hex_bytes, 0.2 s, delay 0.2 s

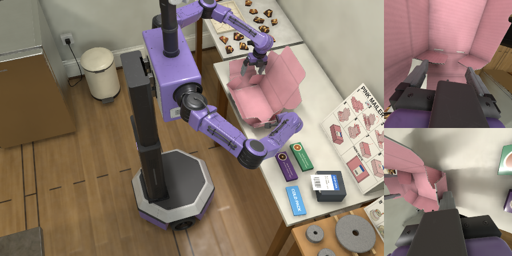R 410 1524 1110, -6 81 58, 31 57 -76, 0. L 308 1523 1445, -18 98 -5, -95 -19 -26, 94. Base. Camera 1626, 0 82 58, 100 1 0

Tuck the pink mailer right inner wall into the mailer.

800800800800800800FFA8108608407B67E5843005800800800
